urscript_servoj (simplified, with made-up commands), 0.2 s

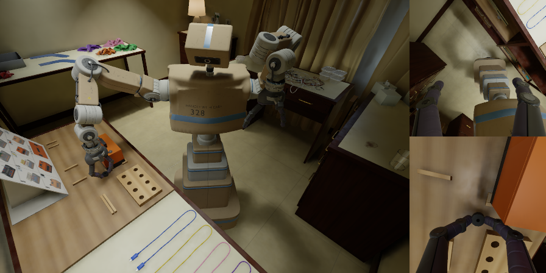R joints -25 128 6 106 -54 25 -14, 341 -497 847, 0 0 -100, -76 65 0, 19, tips 0 -17 146, 0 18 146. L joints 160 2 -132 77 -84 71 -128, 371 173 1113, 0 0 -100, 0 -100 0, 126, tips 0 75 146, 0 -74 147. Torso joints 382. Base. Camera 965 -116 1556, -77 8 -64, 9 100 2
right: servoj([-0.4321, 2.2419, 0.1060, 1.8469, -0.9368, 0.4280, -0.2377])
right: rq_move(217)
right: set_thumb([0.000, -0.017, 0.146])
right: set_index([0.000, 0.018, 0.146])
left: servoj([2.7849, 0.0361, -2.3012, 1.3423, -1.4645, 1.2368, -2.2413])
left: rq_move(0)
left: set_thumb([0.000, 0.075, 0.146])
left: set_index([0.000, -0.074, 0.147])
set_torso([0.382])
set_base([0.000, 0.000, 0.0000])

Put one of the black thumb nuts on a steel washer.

right: servoj([-0.3430, 2.2807, 0.0974, 1.8389, -0.9929, 0.5116, -0.2573])
right: rq_move(248)
right: set_thumb([0.000, -0.006, 0.141])
right: set_index([0.000, 0.003, 0.140])
set_base([0.000, 0.000, 0.0001])
